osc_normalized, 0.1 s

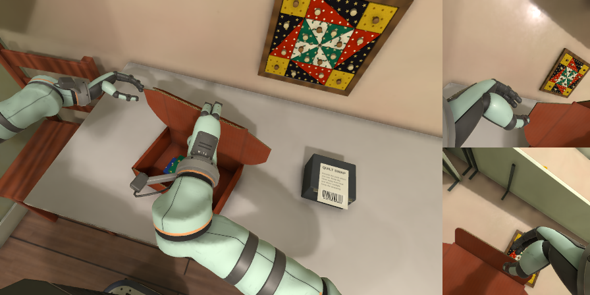R 529 -97 288, 71 31 -63, 68 -10 72, 27, tips 13 20 105, 18 61 105, 4 59 105. L 624 143 176, 23 -91 -34, -97 -25 0, 26, tips 13 -20 105, 18 -58 106, 3 -59 106. Base. Camera 262 -218 659, 52 16 -84, 39 -92 6

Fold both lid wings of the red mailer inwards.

[-0.022, -0.100, -0.033, 0.086, 0.050, 0.005, 0.34, 0.000, 0.000, 0.000, 0.000, 0.000, 0.000, 0.000, 0.000, 0.000, 0.000, 0.000, 0.000, 0.000, 0.000, 0.000, 0.35, 0.000, 0.000, 0.000, 0.000, 0.000, 0.000, 0.000, 0.000, 0.000, 0.000, 0.000, 0.000]
